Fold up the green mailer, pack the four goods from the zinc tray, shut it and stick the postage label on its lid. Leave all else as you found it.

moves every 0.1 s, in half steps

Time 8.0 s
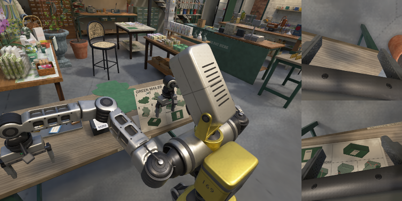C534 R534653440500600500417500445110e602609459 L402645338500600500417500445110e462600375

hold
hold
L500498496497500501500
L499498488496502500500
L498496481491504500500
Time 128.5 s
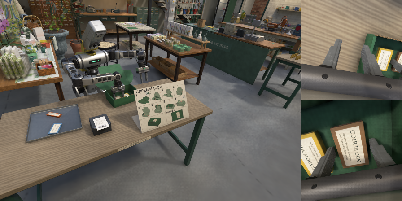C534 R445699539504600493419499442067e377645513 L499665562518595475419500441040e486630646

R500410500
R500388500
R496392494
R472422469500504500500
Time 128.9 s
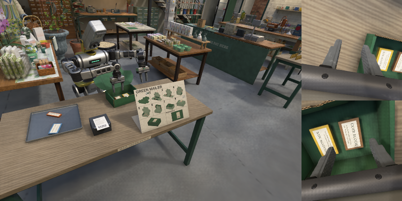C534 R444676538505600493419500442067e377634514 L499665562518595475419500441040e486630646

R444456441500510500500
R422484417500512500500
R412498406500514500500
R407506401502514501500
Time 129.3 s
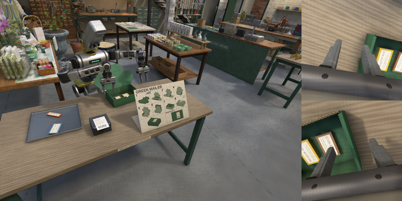C534 R427673520505600492413500450067e360633504 L499665562518595475419500441040e486630646

R405506400502514501500
R404504402499514502500
R406502403499514502500
R407504401499514502500
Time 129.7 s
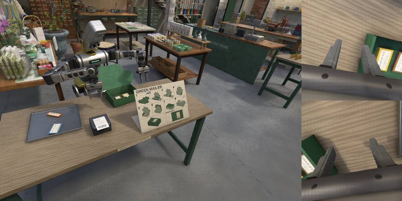C534 R407674499504600492409500459067e337635499 L499665562518595475419500441040e486630646

R407504401500514500500
R407504401500516500500
R407504401500516500500e424498511
R407504401499514502500
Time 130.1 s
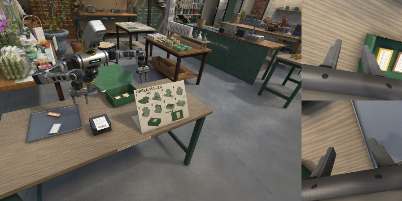C534 R386675477503600492405501470067e319636500 L499665562518595475419500441040e486630646

R409506402499514502500
R413516408499514502500
R417524413498512499500
R423536420498512499500
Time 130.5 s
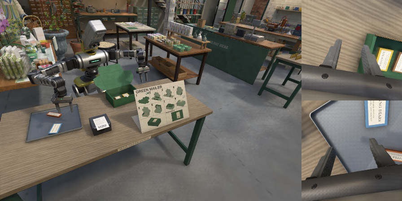C534 R368679458502600492402501479067e309638503 L499665562518595475419500441040e486630646

R429548425499512502500
R433554427499510502500
R437550433498510499500
R460530459
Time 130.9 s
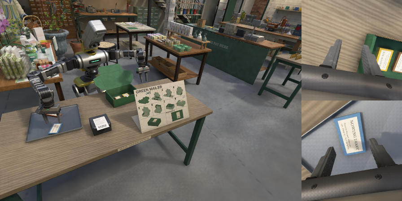C534 R353689443501600492401500487067e307640504 L499665562518595475419500441040e486630646

R487510485
hold
hold
hold
hold
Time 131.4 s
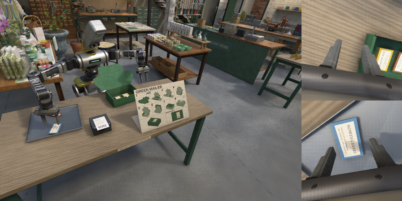C534 R353690443501600491401500487067e307641504 L499665562518595475419500441040e486630646

R501526498500500500516
R499550497
R498554499
R500538500
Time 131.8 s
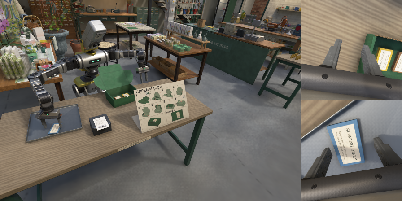C534 R353697442501600492401500487083e307643504 L499665562518595475419500441040e486630646

R500520500
hold
hold
hold
R500500500500500500460
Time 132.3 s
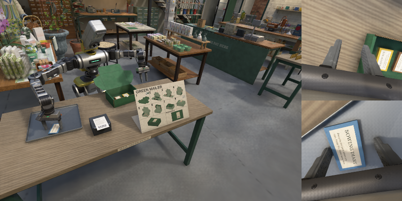C534 R353700442501600491401500487083e307644504 L499665562518595475419500441040e486630646

R500500500500500500460
R500500500500500500460
R500500500500500500490
R501480503500500500490
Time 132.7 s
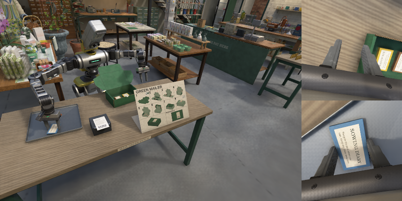C534 R353700442501600491401500487057e307644504 L499665562518595475419500441040e486630646

R505446504500500500490
R522426519500498500500
R547428546500494500500
R568438567500490500500e505478498 Le500502500
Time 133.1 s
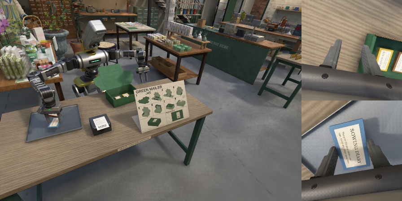C534 R358687447502600491401500485057e307640504 L499665562518595475419500441040e486630646

R578442578502490501500
R584446585502490501500
R587452587502488501500
R589462588500488500500
